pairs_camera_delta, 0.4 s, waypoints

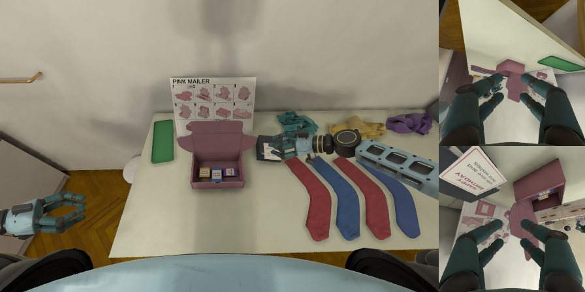R 221 -5 620, -76 1 65, -51 62 -60, 28, tips 19 -22 131, 19 22 131, -19 22 131, -19 -22 131. L -430 190 481, 76 1 65, -51 -62 60, 28, tips 19 22 131, 19 -22 131, -19 -22 131, -19 22 131. Base. Head 0 54. Camera 1467, 0 -58 -81

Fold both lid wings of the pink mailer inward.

R: position x=+1 y=-1 z=+3 rotation rx=-0.1 ry=+0.0 rz=+0.0 grip=+1 index index_x=+0 index_y=+0 index_z=+0 middle middle_x=+0 middle_y=+0 middle_z=+0 ring ring_x=+0 ring_y=+0 ring_z=+0 | L: position x=+1 y=-2 z=+2 rotation rx=-0.1 ry=+0.0 rz=+0.0 grip=+1 thumb thumb_x=+0 thumb_y=+0 thumb_z=-1 index index_x=+0 index_y=-1 index_z=+0 middle middle_x=+0 middle_y=+0 middle_z=+0 ring ring_x=+0 ring_y=+0 ring_z=+0 | base forward=-22 left=-3 turn_left=+1.3
